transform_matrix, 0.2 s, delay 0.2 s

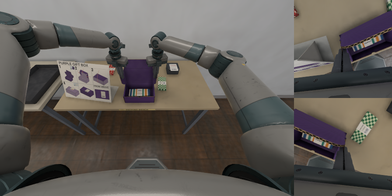R 715 -63 198, 6 0 -100, 29 -96 2, 2. L 712 189 197, 7 0 -100, -28 -96 -2, 2. Base. Head 0 52. Camera 133 0 685, 61 0 -79, 0 -100 0
right matrix: 0.954 0.293 0.062 0.715 0.294 -0.956 0.001 -0.063 0.060 0.017 -0.998 0.198; gripper: 0.002
left matrix: 0.958 -0.277 0.066 0.712 -0.278 -0.961 0.000 0.189 0.064 -0.019 -0.998 0.197; gripper: 0.002
base: 0.000 0.000 0.000
head: -0.001 0.907

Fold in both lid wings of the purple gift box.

right matrix: 0.982 -0.017 0.188 0.700 -0.017 -1.000 0.001 -0.047 0.188 -0.004 -0.982 0.190; gripper: 0.000
left matrix: 0.981 0.037 0.191 0.697 0.038 -0.999 0.000 0.173 0.191 0.007 -0.982 0.188; gripper: 0.000
